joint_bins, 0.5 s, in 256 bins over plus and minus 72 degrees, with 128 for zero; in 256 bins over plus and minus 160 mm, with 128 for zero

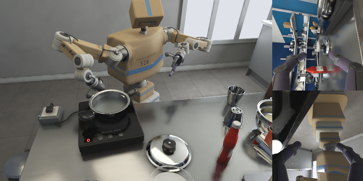R joints 56 132 -56 131 -65 58 -73, 121 -403 40, -2 61 -79, -100 1 4, 80, tips 0 -46 147, 0 51 146. L joints 88 19 -72 121 -29 -26 106, 367 -133 178, 27 -95 -17, -21 12 -97, 50, tips 0 34 146, 0 -33 147. Torso joints 313. Camera 894 -1002 715, -56 61 -56, 74 67 0

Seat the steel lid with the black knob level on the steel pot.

111 118 138 107 123 130 117 185 128 124 127 128 128 128 128 128 128 128 128 128 128 102 128 128 128 128 128 128 128
